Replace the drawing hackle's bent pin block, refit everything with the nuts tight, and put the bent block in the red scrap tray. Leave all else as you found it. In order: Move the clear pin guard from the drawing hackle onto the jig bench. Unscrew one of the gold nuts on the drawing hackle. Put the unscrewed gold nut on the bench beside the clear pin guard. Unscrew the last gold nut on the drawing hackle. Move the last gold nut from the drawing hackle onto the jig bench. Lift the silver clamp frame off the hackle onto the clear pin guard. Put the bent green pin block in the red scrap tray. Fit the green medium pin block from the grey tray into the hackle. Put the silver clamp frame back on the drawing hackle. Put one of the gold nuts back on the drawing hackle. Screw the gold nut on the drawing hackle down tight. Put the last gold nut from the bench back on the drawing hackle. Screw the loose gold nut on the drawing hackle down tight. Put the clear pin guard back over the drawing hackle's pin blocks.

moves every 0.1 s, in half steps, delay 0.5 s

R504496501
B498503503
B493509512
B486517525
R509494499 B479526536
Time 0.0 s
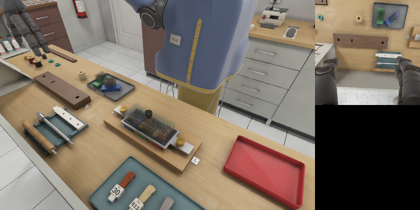C542 R383560407499600500580501440152t500408677i515590678m485590678e399460516

B473534546
B467540556
B463544563
B460548568
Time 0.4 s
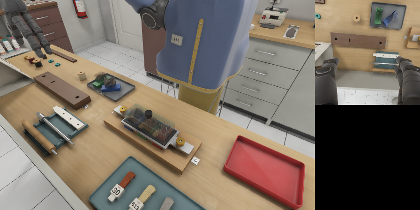C542 R390560400500600500582500443152t500408677i515590678m485590678e403460510

B458550570
B457550571
B459549569
B461546565
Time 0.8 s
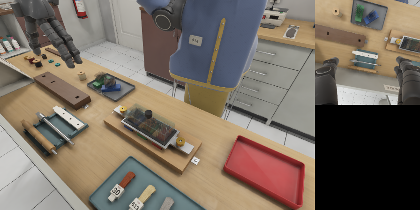C542 R428559376500600500591501458152t500408677i515590678m485590678e422460486

B465542559
B470536552
B476529542
B483522530
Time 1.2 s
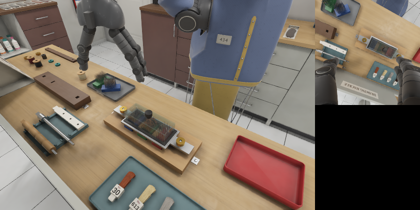C542 R482559354499600500598501478152t500408677i515590678m485590678e452460460

B490513517
hold
hold
hold
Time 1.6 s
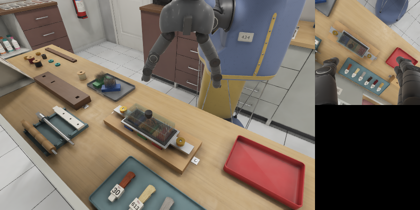C542 R524559345499600500600501494152t500408677i515590678m485590678e477460445

hold
hold
hold
hold
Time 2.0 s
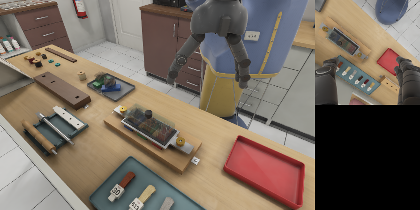C542 R531560344500600500600500497152t500408677i515590678m485590678e482461443

hold
hold
hold
R486498506500494500500t500506500i500494500m500494500
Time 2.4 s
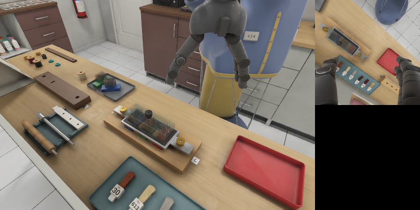C542 R532559345499600500600501497152t500408677i515590678m485590678e482460443

R465500510500486500500t500512500i500488500m500488500
R445504514500476500500t500511500i500489500m500489500
R434510517500468500500t500510499i500490499m500490499e484502533
R436516518500464500500t500507499i500489499m500489499e493492536
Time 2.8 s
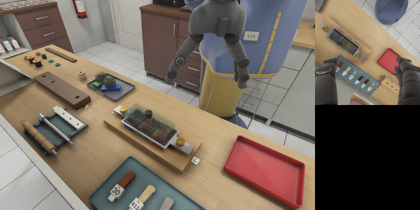C542 R531560345499600500600501497152t500408677i515590678m485590678e482460443

R443518516499464502500t500506500i500489500m500489500e491498531
R448520513499464502500t500506500i500489500m500489500e483510522
R448524513499464502500t500507500i500494500m500494500
R448528513499464502500t500508500i500496500m500496500
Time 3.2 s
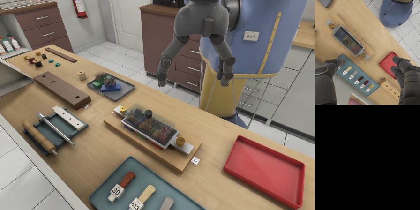C542 R520561347500600500599500514134t500421677i515577678m485577678e478461449

R452530512499464502500t500501500i500499500m500499500
R454532513500464500500t500507501i500490500m500490500
R452536512498464499500t500501500i500499500m500499500
R450542514497466501500t500505500i500496500m500496500
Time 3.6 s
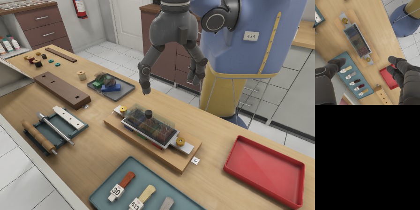C542 R507567350500600500591500541113t500429677i515564678m485564678e476462455

R452546514499468502500t500501499i500504500m500504500
R459538510499474502500
R470528510499482502500
R485514508499490502500
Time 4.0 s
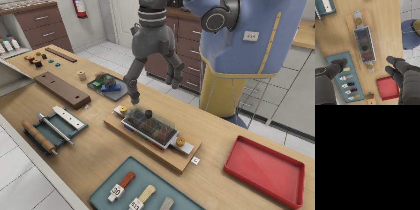C542 R496574352501600500576499564101t500435677i515559678m485559678e471466458

hold
R504496501
hold
hold
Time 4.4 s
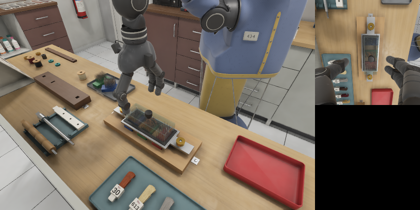C542 R486584354500600500562500578103t500436676i515562678m485562678e467470460

hold
R503494503
R505492504
hold
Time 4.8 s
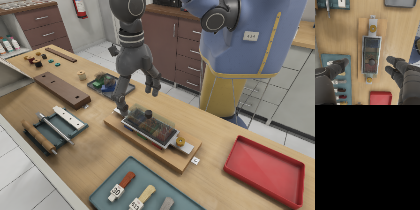C542 R486584354500600500561500579103t500436676i515562678m485562678e467470460

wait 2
R510512501
R520530502
R529554501
R529570501
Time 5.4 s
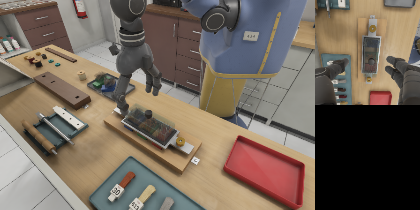C542 R486584354500600500561500579103t500436676i515562678m485562678e467470460

R522574503
R513564504
R505544504
R501524503
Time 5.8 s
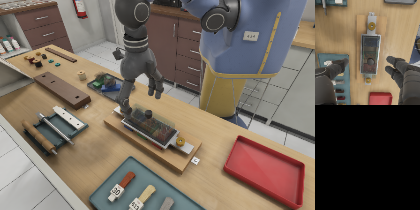C542 R490593354500600500561500579104t500436676i515562678m485562678e466472457

R503508503
hold
hold
R502496501
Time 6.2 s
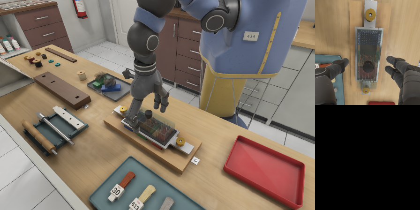C542 R492605354500600500561500579104t500436676i515562678m485562678e463478453

Rt500506500i500496500m500496500
R502498501t500513500i500488500m500488500
Ri500488500m500488500
R501498503i500488500m500488500
Rt500504500i500488500m500488500
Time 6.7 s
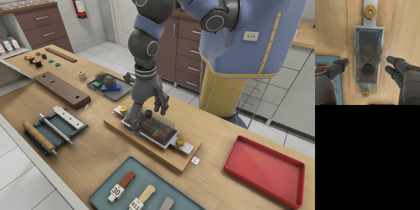C542 R492607354500600500561500579104t500436676i515562678m485562678e462479452

Rt500503500i500488500m500488500
Rt500511500i500489500m500489500
Rt500512500i500495500m500495500
Rt500501500i500499500m500499500
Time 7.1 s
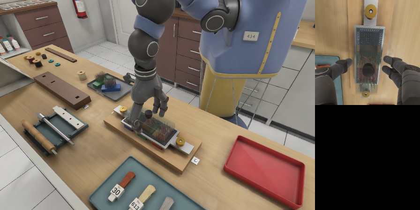C542 R492607354500600500561500579080t500448676i515551678m485551678e462479452

Rt500499500i500498500m500497500
Rt500503499i500494499m500494499
Rt500508499i500492499m500492499
R502494501
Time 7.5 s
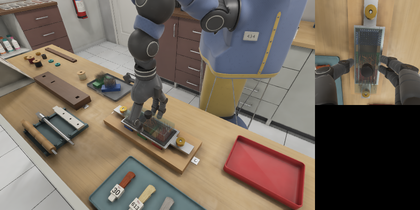C542 R492607354500600500561500579062t500456677i515540678m485540678e462479452

R502480501t500509499i500491499m500490499
R502460501i500490498m500490498
R502432501500498500500
R506414506t500509498
R521418525500502500500e506478535
R539436550500506500500
